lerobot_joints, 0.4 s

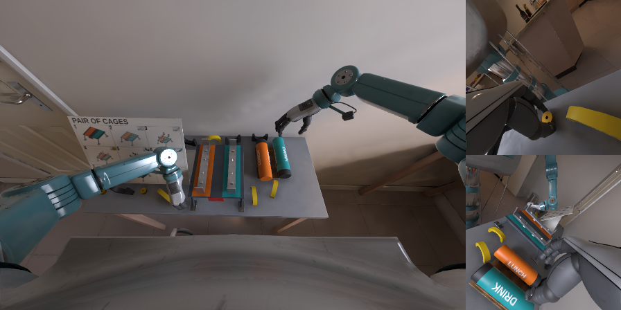R joints 79 44 -89 73 119 -64 -74, 507 -221 993, 0 0 -100, -1 100 0, 64, tips 15 7 124, 24 86 125, 7 86 125. L joints 43 38 -75 83 86 -84 -120, 294 213 795, 0 0 -100, 93 36 0, 12, tips 16 -27 125, 15 -66 126, 6 -43 74. Torso joints 404. Base. Head 0 57. Camera 108 0 1447, 54 0 -84, 0 -100 0
{"right_j1.pos": 79.4, "right_j2.pos": 44.4, "right_j3.pos": -89.0, "right_j4.pos": 72.6, "right_j5.pos": 118.8, "right_j6.pos": -64.0, "right_j7.pos": -73.6, "right_grip.pos": 66, "right_thumb_x.pos": 14.8, "right_thumb_y.pos": 7.4, "right_thumb_z.pos": 124.4, "right_index_x.pos": 23.9, "right_index_y.pos": 86.0, "right_index_z.pos": 125.2, "right_middle_x.pos": 6.7, "right_middle_y.pos": 85.9, "right_middle_z.pos": 125.2, "left_j1.pos": 42.8, "left_j2.pos": 38.2, "left_j3.pos": -75.4, "left_j4.pos": 82.9, "left_j5.pos": 86.4, "left_j6.pos": -84.4, "left_j7.pos": -120.3, "left_grip.pos": 13, "left_thumb_x.pos": 15.5, "left_thumb_y.pos": -27.4, "left_thumb_z.pos": 124.6, "left_index_x.pos": 15.3, "left_index_y.pos": -65.7, "left_index_z.pos": 126.0, "left_middle_x.pos": 6.4, "left_middle_y.pos": -43.4, "left_middle_z.pos": 74.1, "t1.pos": 404.4, "forward.pos": 0.0, "left.pos": 0.0, "turn_left.pos": 0.0, "pan.pos": 0.1, "tilt.pos": 57.3}

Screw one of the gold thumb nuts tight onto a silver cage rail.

{"right_j1.pos": 79.4, "right_j2.pos": 44.4, "right_j3.pos": -89.0, "right_j4.pos": 72.7, "right_j5.pos": 118.8, "right_j6.pos": -64.0, "right_j7.pos": -73.6, "right_grip.pos": 66, "right_thumb_x.pos": 14.8, "right_thumb_y.pos": 7.5, "right_thumb_z.pos": 124.4, "right_index_x.pos": 23.9, "right_index_y.pos": 85.8, "right_index_z.pos": 125.2, "right_middle_x.pos": 6.7, "right_middle_y.pos": 85.8, "right_middle_z.pos": 125.2, "left_j1.pos": 42.7, "left_j2.pos": 38.2, "left_j3.pos": -75.4, "left_j4.pos": 82.8, "left_j5.pos": 86.4, "left_j6.pos": -84.3, "left_j7.pos": -120.3, "left_grip.pos": 0, "left_thumb_x.pos": 15.9, "left_thumb_y.pos": -38.0, "left_thumb_z.pos": 121.4, "left_index_x.pos": 16.8, "left_index_y.pos": -54.1, "left_index_z.pos": 122.2, "left_middle_x.pos": 6.4, "left_middle_y.pos": -43.4, "left_middle_z.pos": 71.1, "t1.pos": 404.4, "forward.pos": -0.1, "left.pos": 0.0, "turn_left.pos": 0.0, "pan.pos": 0.1, "tilt.pos": 57.3}
